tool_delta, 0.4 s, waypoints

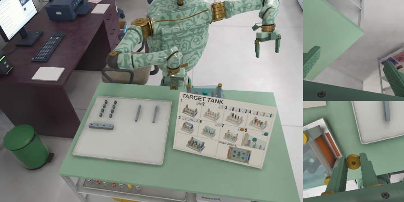R 52 906 942, 2 100 0, -98 2 19, 22. L 574 825 1087, 10 92 -37, 96 1 28, 110. Base. Camera 1056, -6 73 68, 100 8 0

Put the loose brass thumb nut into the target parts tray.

R521560545500500532478 L500500500500501501500 B500500500
